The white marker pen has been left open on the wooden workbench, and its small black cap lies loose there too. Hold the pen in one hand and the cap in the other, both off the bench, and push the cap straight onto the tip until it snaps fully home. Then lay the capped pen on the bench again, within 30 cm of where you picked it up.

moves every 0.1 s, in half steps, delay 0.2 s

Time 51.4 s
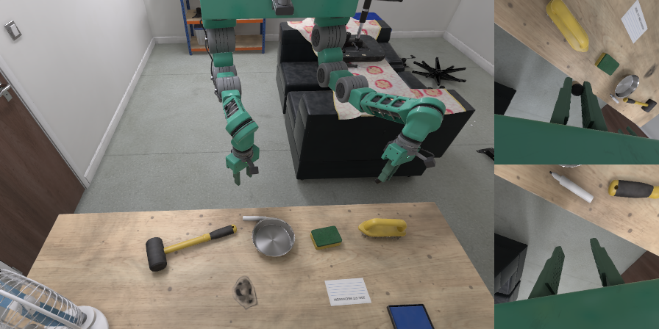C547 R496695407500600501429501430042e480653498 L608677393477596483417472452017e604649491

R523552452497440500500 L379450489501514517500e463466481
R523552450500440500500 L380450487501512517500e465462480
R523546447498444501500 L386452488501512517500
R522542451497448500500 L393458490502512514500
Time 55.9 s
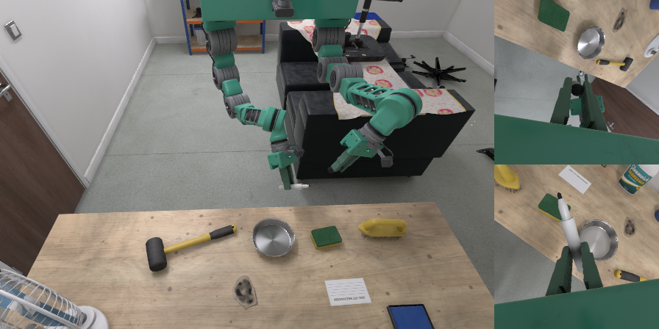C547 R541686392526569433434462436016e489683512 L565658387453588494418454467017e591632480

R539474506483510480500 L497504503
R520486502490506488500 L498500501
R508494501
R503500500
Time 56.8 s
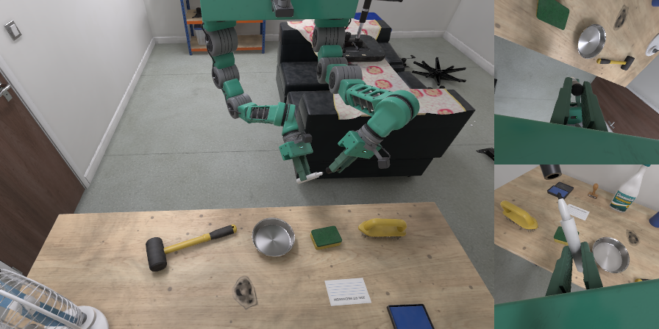C547 R551680394530555422423466447016e490687518 L564659387453588494417454468017e591633481

L488516505
L486518509
L484522508
L483526511
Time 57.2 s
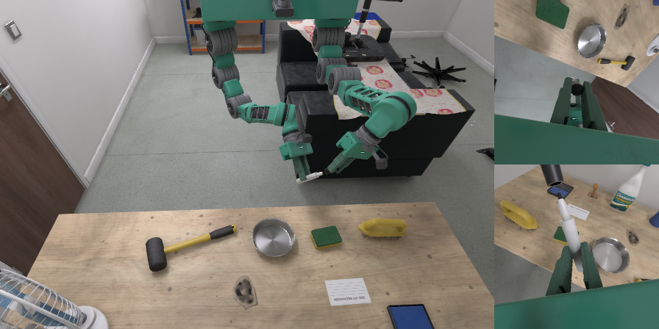C547 R551680394529555422423466447016e490687518 L563660388453588494417454468017e590635481

L481526511
L481524511
L482522510501500502500
L486520509
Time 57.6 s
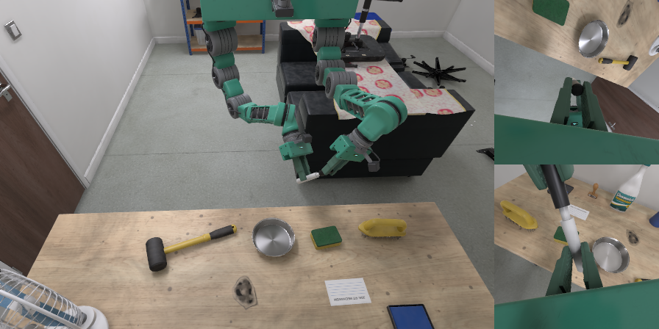C547 R551680394529555422423466447016e490687518 L559665390453588494417454468017e589640483

L488518507
L486516509
hold
hold
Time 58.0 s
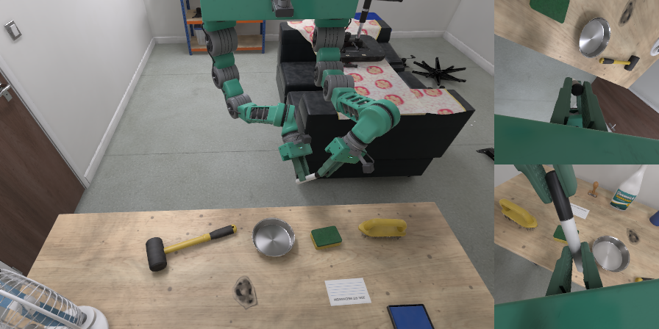C547 R550682394529556422423466447016e490687518 L558668391453588493417454468017e588644484

L489510506
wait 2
L493506504
L495502504
L500496500
L503492497
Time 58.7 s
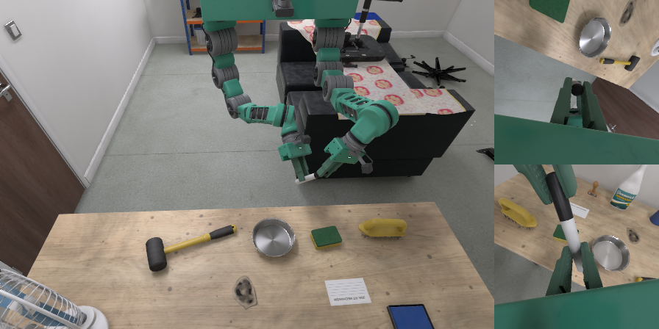C547 R550682395529556422422466447016e490687518 L557668391453588493417454468017e588644484

L505492496
L506490498
L504494499
hold
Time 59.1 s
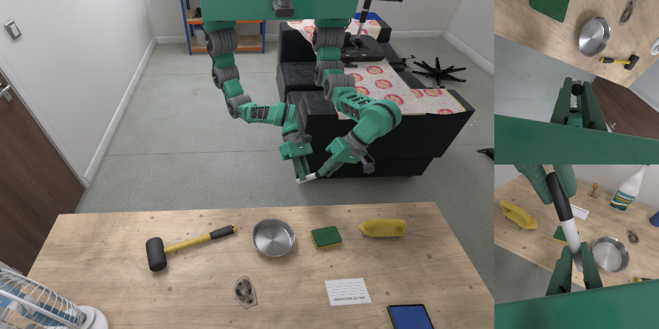C547 R551680394529555422422466447016e490687517 L558667390453588494418453468017e588642484

hold
L500498500
L498502501500500500523
hold
hold
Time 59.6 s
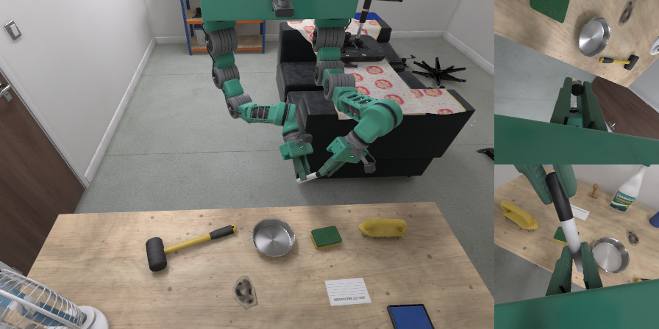C547 R551680394529555422423466447016e490687517 L558667391453588494418453468017e588642484

hold
hold
R500500500
hold
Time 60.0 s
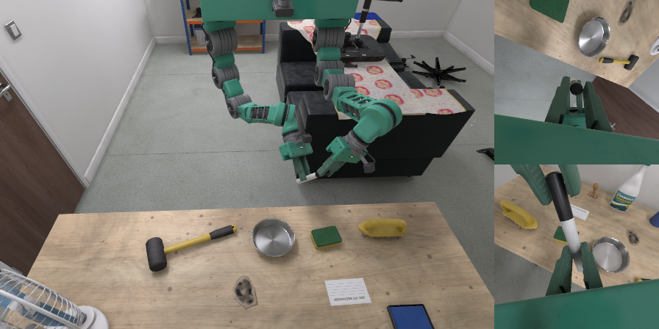C547 R551681394529555422423466447016e490687518 L558667391453588494418453468029e588643484

hold
L500498500
L506490498
L516476497
R493502498503498503500 L532458494
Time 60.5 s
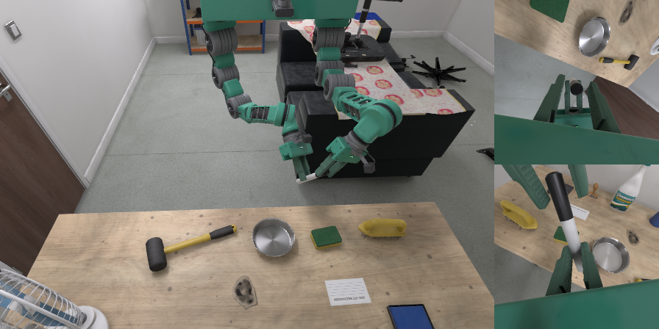C547 R551681394529555422423466447016e490687518 L558667391453588494418453468040e588642484

R483508498506496508500 L546446496
R461520494514490517500 L561442501
R440534490523486528500 L572446508
R419544487532480536500e496484477 L576452513e535456508
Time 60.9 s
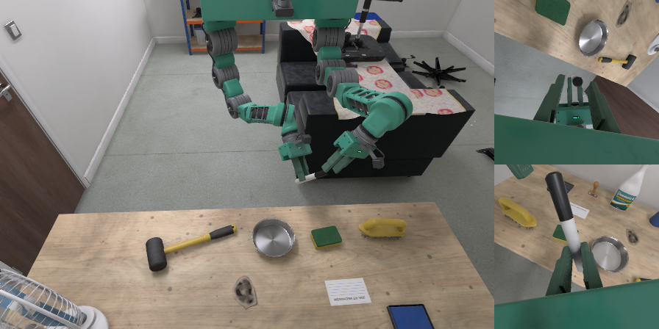C547 R548682394529558424425465444016e489686516 L565658390453588494418453468040e592635482

R408548486535474539500 L574460514
R400552486540470539500 L560470513
R397550489542468538500e491464458 L543478508e518488500
R400550489541468536500 L521488503
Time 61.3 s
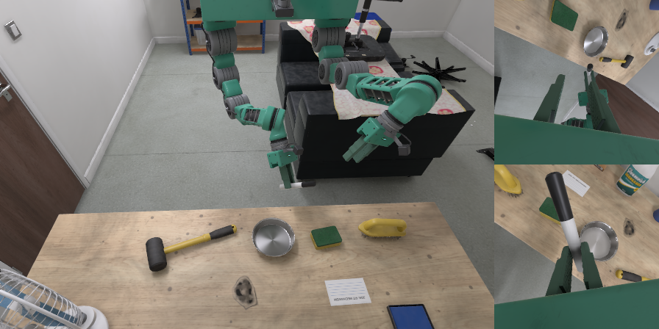C547 R532691391523578442444462427016e487680506 L579649393453588494418453468040e599628484

R401554491541466534500 L510496502
R409558490544464531500
R418566495543464527500
R439578499539466522500
